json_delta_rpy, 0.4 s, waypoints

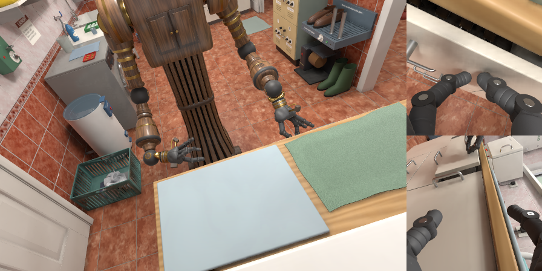R 505 -65 151, 27 96 -5, 21 -1 98, 78, tips 0 -49 145, 23 103 129, 0 48 147, -23 103 129. L 556 362 126, 69 9 -72, 31 -94 17, 6, tips 0 12 145, 23 -101 130, 0 -11 146, -23 -103 129. Camera 1169 -10 934, -70 -1 -71, 22 95 -23

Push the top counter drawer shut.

{"right": {"position": {"x": 0.5, "y": -0.4, "z": -0.2}, "rotation": {"roll": 0.1, "pitch": 0.0, "yaw": 0.0}, "thumb": {"thumb_x": 0.0, "thumb_y": 0.4, "thumb_z": -0.1}, "index": {"index_x": 0.0, "index_y": -0.4, "index_z": 0.7}, "middle": {"middle_x": 0.0, "middle_y": 0.4, "middle_z": 0.0}, "ring": {"ring_x": 0.0, "ring_y": 0.3, "ring_z": 0.2}}, "left": {"position": {"x": 15.1, "y": -0.5, "z": 0.0}, "rotation": {"roll": -0.5, "pitch": -1.8, "yaw": -0.2}, "grip": 0.09, "thumb": {"thumb_x": 0.0, "thumb_y": 5.4, "thumb_z": 2.2}, "index": {"index_x": 0.0, "index_y": -1.3, "index_z": -0.8}, "middle": {"middle_x": 0.0, "middle_y": -0.3, "middle_z": 0.1}, "ring": {"ring_x": 0.0, "ring_y": -0.6, "ring_z": -0.8}}}
